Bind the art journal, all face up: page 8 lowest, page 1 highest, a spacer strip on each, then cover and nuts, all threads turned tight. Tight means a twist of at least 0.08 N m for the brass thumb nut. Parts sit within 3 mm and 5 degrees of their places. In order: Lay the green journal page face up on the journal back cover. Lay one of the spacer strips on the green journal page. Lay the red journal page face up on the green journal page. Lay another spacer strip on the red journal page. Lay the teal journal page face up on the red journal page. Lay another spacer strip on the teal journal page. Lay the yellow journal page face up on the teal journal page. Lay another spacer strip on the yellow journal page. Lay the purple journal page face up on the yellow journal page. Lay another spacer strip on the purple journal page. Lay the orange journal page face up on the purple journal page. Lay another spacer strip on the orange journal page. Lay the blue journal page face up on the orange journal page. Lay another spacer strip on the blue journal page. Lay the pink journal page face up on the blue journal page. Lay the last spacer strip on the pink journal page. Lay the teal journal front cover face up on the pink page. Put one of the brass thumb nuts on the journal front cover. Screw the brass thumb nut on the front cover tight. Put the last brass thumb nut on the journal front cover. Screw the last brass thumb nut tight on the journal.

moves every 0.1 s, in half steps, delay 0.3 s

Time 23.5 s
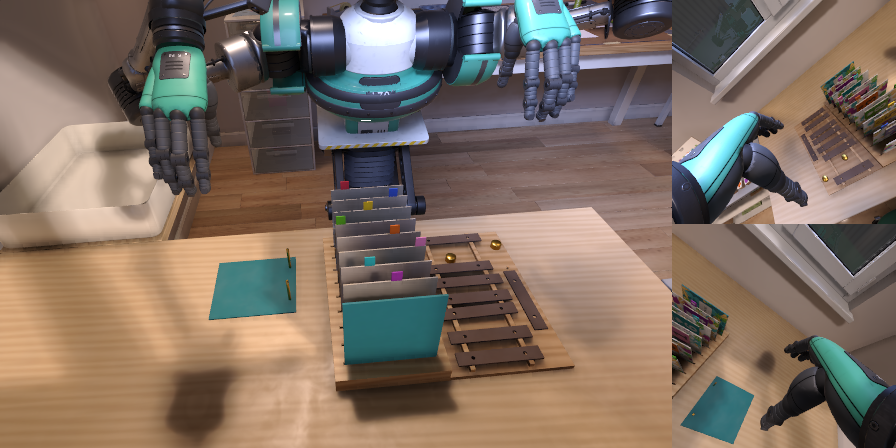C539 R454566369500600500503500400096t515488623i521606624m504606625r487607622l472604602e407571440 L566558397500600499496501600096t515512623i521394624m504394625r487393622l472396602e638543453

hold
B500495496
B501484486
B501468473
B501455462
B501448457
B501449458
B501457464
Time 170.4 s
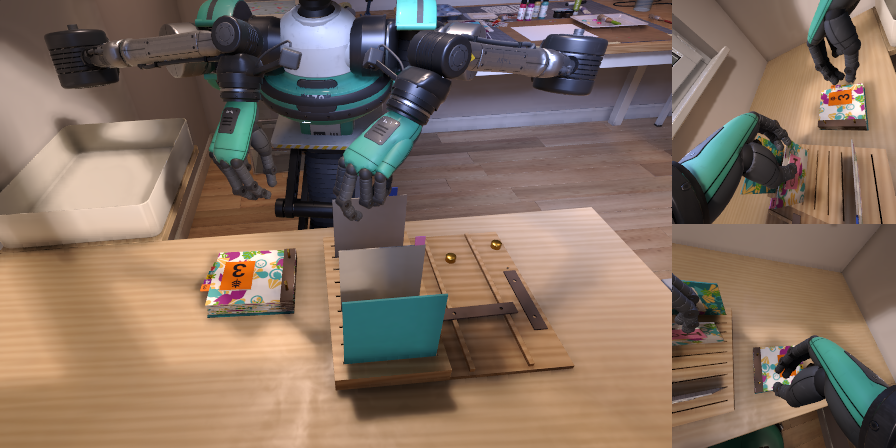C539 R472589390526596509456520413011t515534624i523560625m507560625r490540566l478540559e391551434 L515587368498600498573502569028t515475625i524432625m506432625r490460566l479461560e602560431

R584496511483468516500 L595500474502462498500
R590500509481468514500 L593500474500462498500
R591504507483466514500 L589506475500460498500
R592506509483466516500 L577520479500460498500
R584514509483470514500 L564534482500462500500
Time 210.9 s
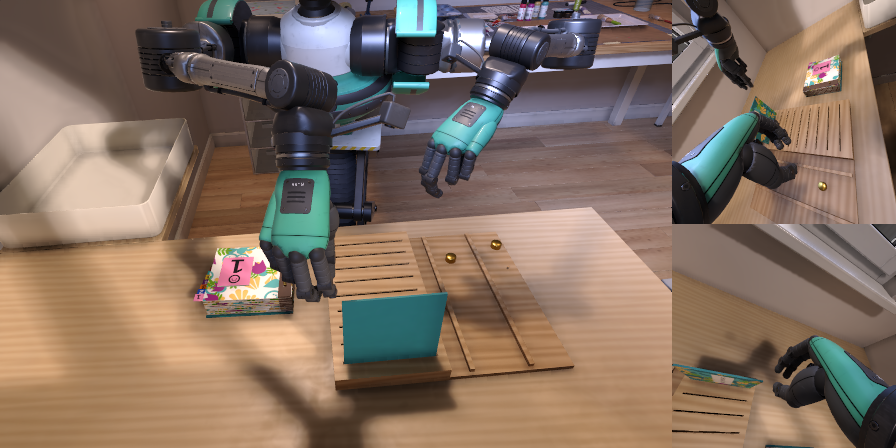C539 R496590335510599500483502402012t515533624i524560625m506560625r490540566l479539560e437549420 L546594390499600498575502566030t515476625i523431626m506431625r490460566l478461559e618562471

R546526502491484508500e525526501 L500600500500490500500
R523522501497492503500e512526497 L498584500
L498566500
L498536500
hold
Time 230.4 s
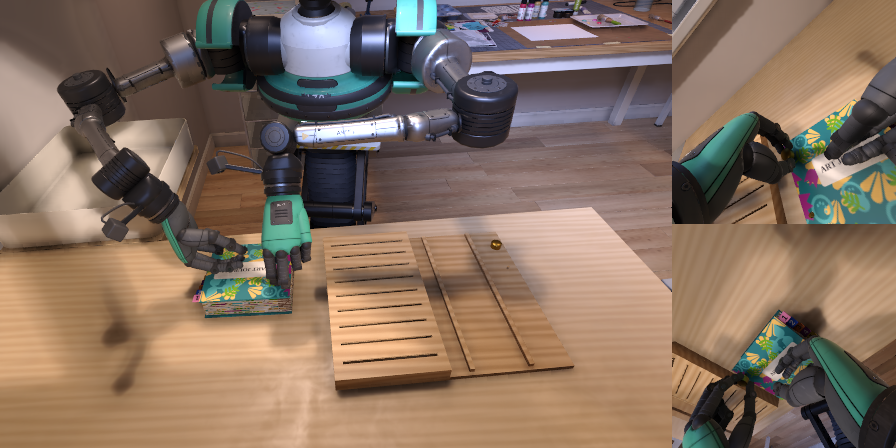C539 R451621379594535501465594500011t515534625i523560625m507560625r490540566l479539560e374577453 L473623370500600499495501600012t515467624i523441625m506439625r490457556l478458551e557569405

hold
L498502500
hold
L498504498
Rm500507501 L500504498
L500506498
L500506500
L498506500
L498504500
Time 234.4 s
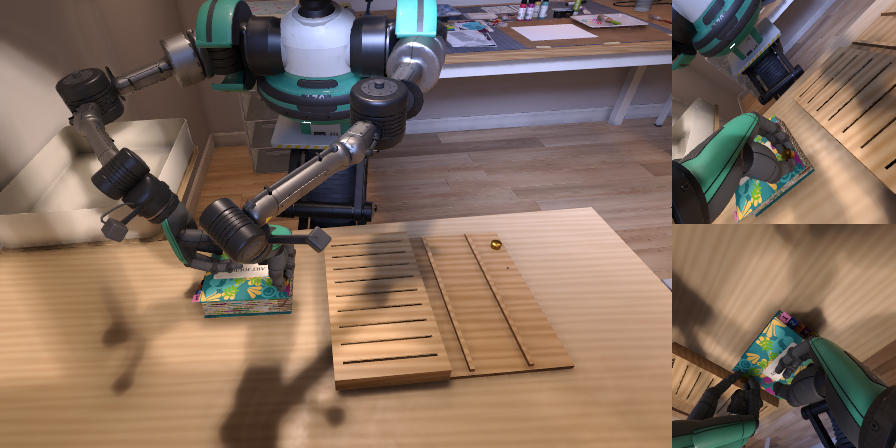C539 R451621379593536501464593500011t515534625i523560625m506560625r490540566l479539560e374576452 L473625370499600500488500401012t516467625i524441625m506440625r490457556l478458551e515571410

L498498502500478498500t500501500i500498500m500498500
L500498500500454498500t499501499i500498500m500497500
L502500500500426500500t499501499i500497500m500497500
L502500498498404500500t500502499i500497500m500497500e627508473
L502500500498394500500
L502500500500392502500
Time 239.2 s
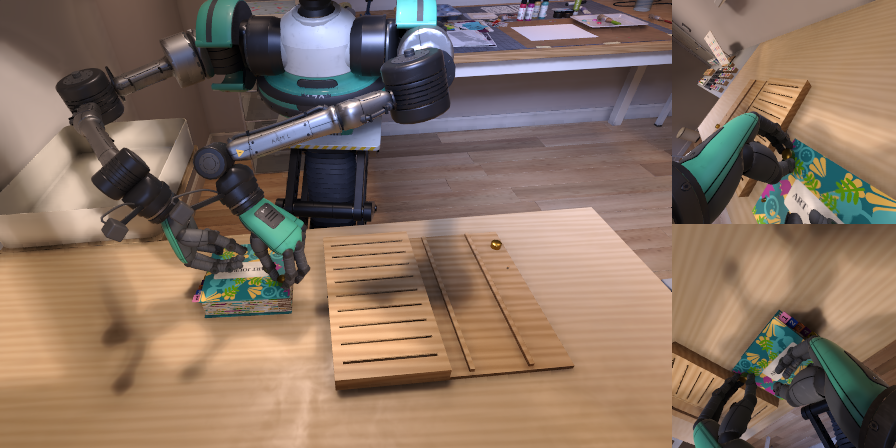C539 R451621379594535501465594500011t515534625i523560625m506560625r490540566l479539560e374577452 L472624370500600500427500568013t515467624i524440625m506440625r490459559l479459553e532556405

L500500500500606500500t501488496
Rm500507502 L500500500502608500500i499506498r500499499e594486510
L500500498502608500500t501489497m500505498r499498499
L498500500502608500500e581498517
Rm500506501 L498500500502608502500
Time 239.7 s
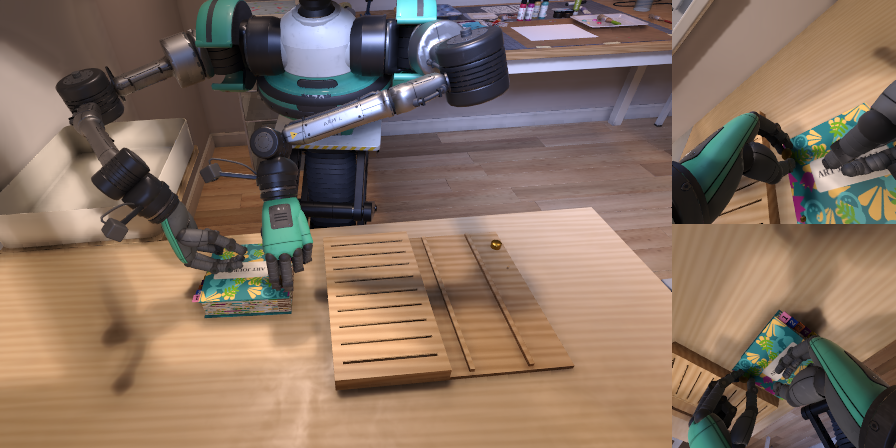C539 R451621379594535501465594500011t515534625i523560625m506560626r490540566l479539560e374577452 L472624370500600499512501599012t515467624i524440625m506440625r490458556l478458551e554551406

L498500500502602502500e546496515
L498500500500590502500
L498498498500580502500
Rm500506501 L498498498500578502500
L496498501500580500500e505582493
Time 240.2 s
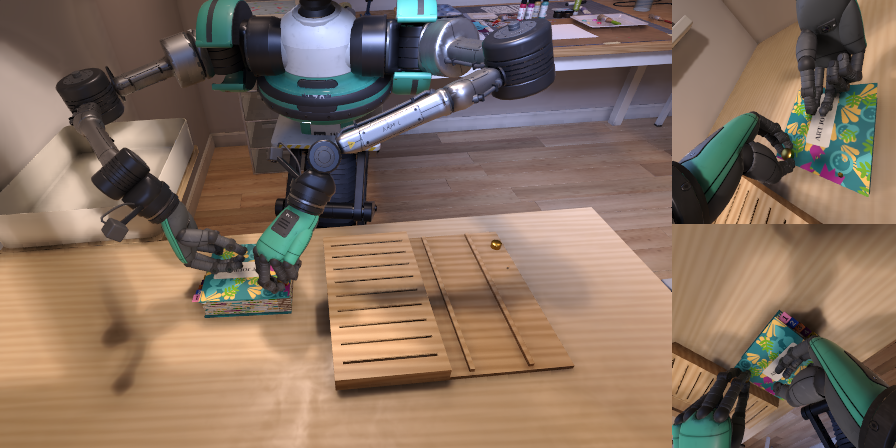C539 R451621379593535501465593500011t515534625i523560625m506560626r490540566l479539560e374577452 L473624370500600499583500555012t515467624i524440625m506440625r490457556l478458551e569550409

L498498500500584500500e492598491
Rm501505501 L500500500502592500500
L500500500502602500500
R498510502 L498500500500608500500
L498500500500610500500
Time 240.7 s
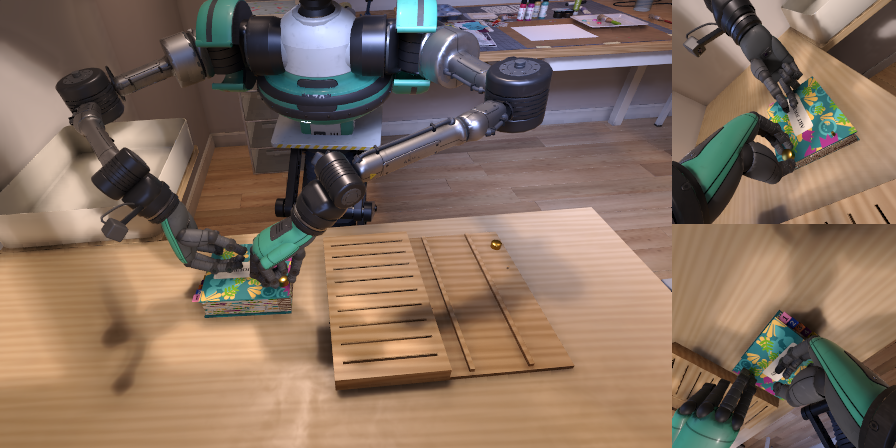C539 R451621379593536501464593500011t515534625i523560625m506560625r490540566l479539560e374576452 L473624369500600499599499485012t515467625i524441625m506440625r490457556l478458551e568568408

L498500500502610500500e381500489
L498500500502608498500
Rm500506501 L498500500500608498500
L500500500499608496500t499488496i499505499
Rm500507501 L500498500499592496500
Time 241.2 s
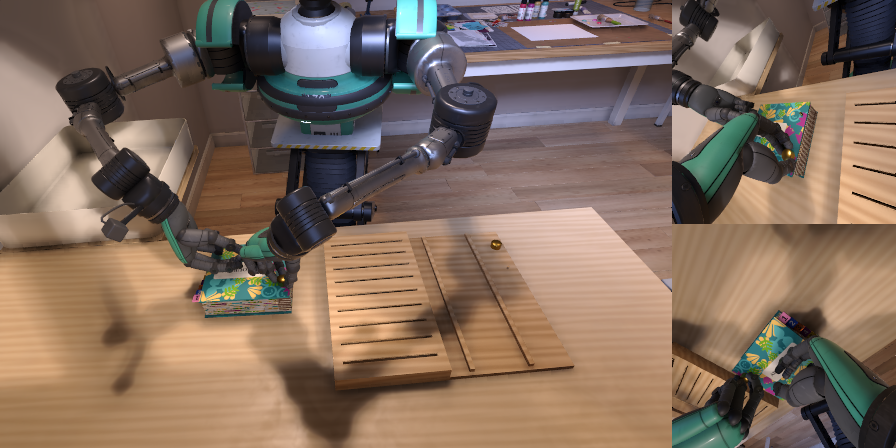C539 R451621379593536501464593500011t515534625i523560625m506559625r490540566l479539560e374577452 L473624370499600500554500416012t516468625i524441625m506440625r490457556l478458551e542572404

L500498500499568496500
L500498500499538496500
hold
hold
hold
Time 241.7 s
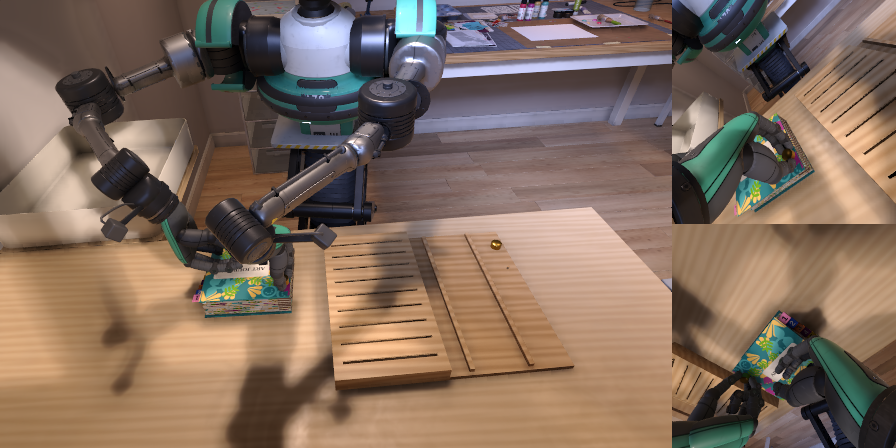C539 R451621379593535501465593500011t515534625i523560625m506559625r490540566l479539560e374577452 L473625370499600500489500401012t516468624i524441625m506441625r490457556l478458551e517571409

Rm501508502 Lt499493498i500503499m500502499
Lt500499500i500501500m500501500
Lt500501500i500499500m500499500
Rm501508501 Lt500501500i500498500m500498500
Lt500501500i500497500m500497500
Lt500502500i500497500m500497500
Lt500503499i500497500
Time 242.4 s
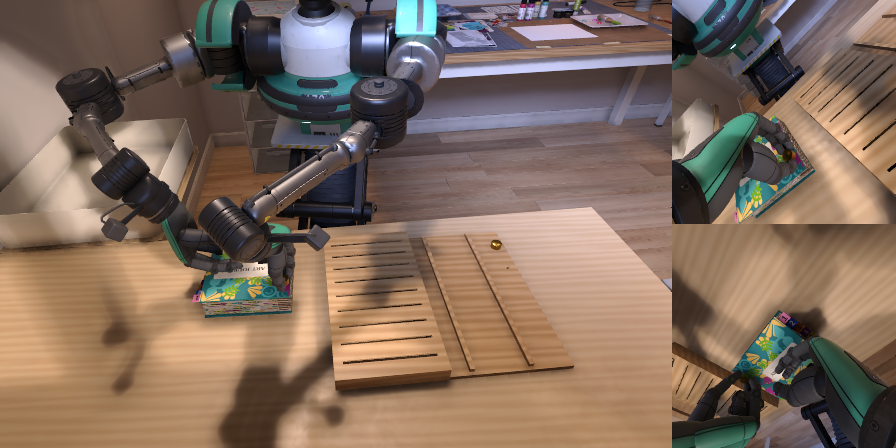C539 R451621379593536501464593500011t515534625i523560625m506560625r490540566l479539560e374577452 L473624370500600500488500401016t516470625i524440626m506440625r490457556l478458551e516570410

hold
Lt499500500i500498500m500499500r500501502l500501501
Rm500508502 Lm500498500r500502506l501502505
L500502498500494500500r500501504l500501504
L500502498500476500500r501503504l500501503
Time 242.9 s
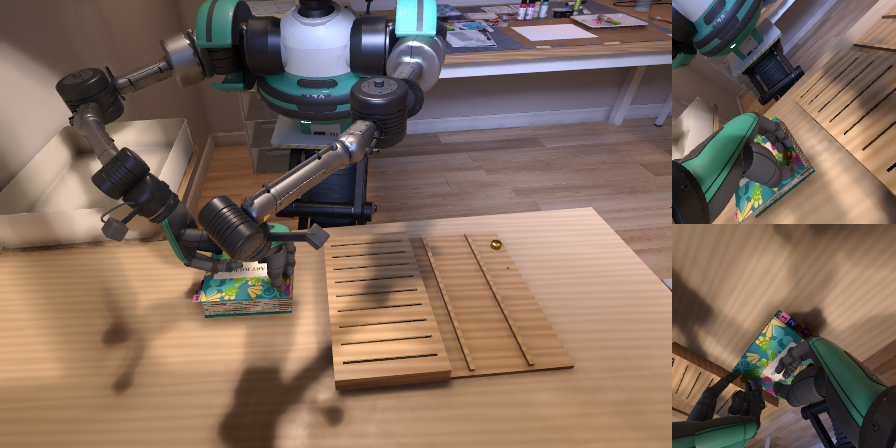C539 R451621379593535501465593500011t515534625i523560625m507560625r490540566l479539560e374577452 L473624370500600500488500401022t516473624i524436626m506437625r490457556l478458551e516570410

L500502498500452500500r500502504l501502503e563500478
L500500498498424502500
L502500498498402502500r500500502l501501503
L502498500500392502500r500499502e640508484
L500500500500390502500
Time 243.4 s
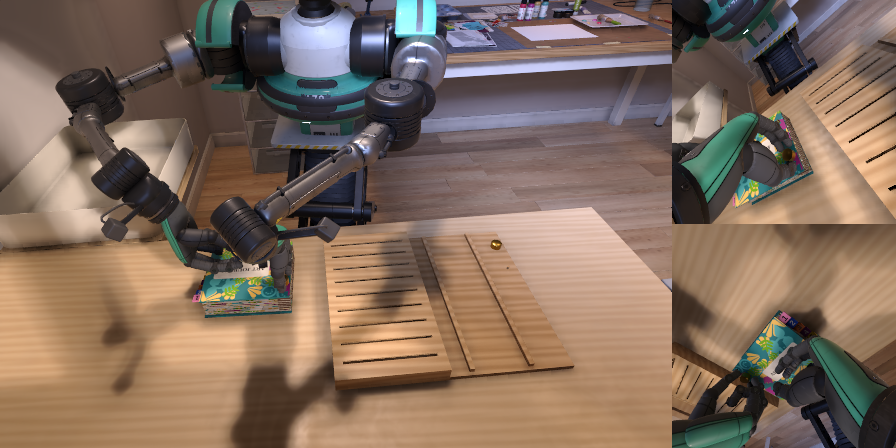C539 R451621379594535501465594500011t515534625i523560625m506560625r490540566l479539560e374577452 L472625370501600499519499402022t515472625i524435626m506435625r490461564l479462557e527571406

L498498500500392502500l500499501
L498500500498392502500e616492514
Rm500507501 L500500500498392502500
L500500500499394504500
L498498500499404504500e557456518
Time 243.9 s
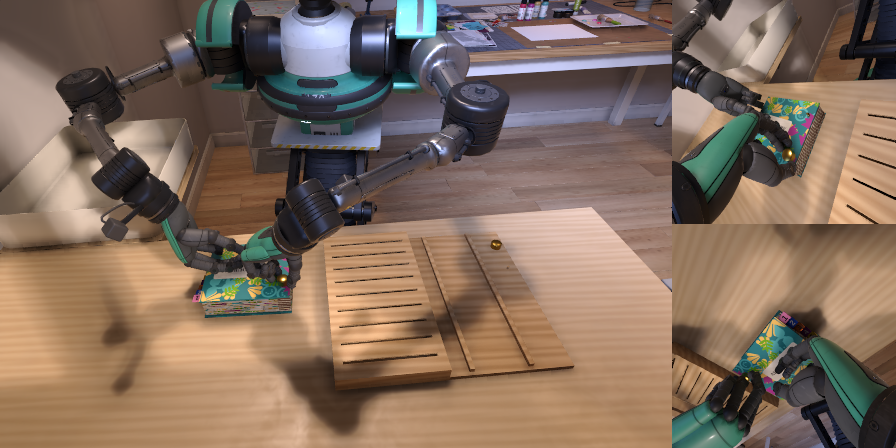C539 R451621379594535501465594500011t515534625i523560625m506560626r490540566l479539560e374577452 L473624369501600499590498457022t515472625i524435626m506435625r490460566l479461559e559571405

Rm501507501 L498500500498412502500
L498500500500416502500
L496502501500418502500
Rm500506502 L498500498500416500500e489484496
L498500498500408500500
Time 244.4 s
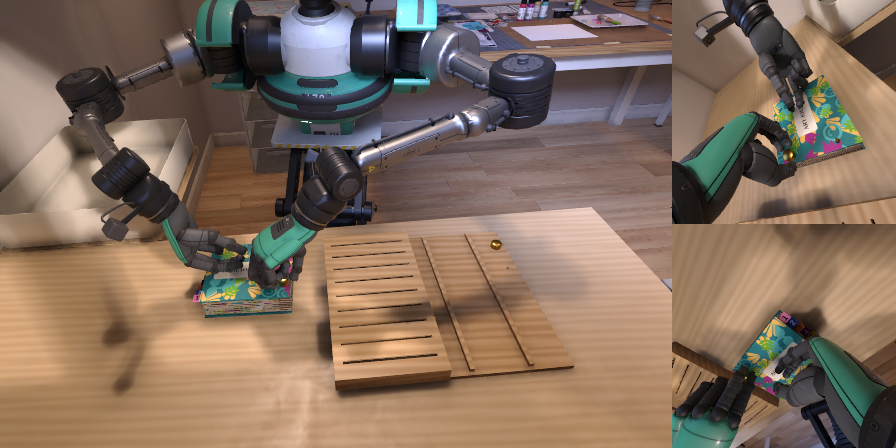C539 R451621379594535501465594500011t515534625i523560625m507560625r490540566l479539560e374576452 L472624370500600499590500544022t515472625i524435626m506435625r490460566l479461559e572561409

L498500498498400500500
L497500497498394500500e437496481
L497500497498392500500
Rm500506501 L499500496500390498500e406504481
L500500498500390498500
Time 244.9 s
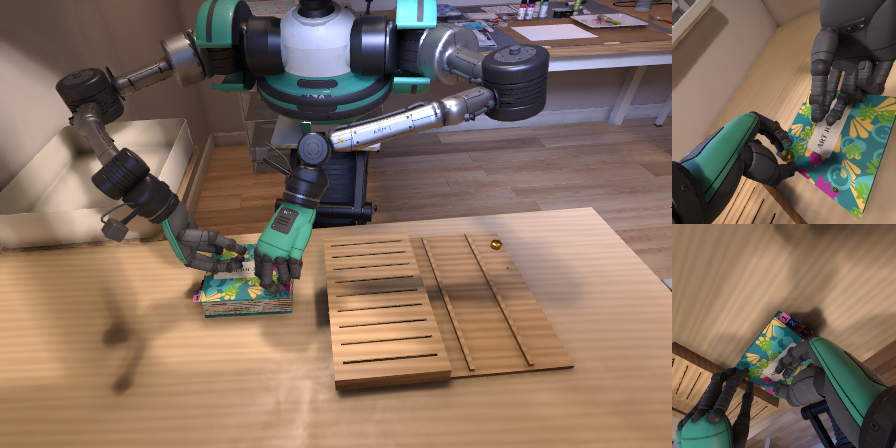C539 R451621379593536501464593500011t515534625i523560625m506560626r490540566l479539560e374577452 L472624370499600499536501593022t515472625i524435626m506435625r490460566l479461559e565559407

L500502500500390498500e400516493
L500502500500390498500
L500502500500390500500e405520504
Rm501506500 L500502502502396500500e410500509
L500502502502416498500e425490512
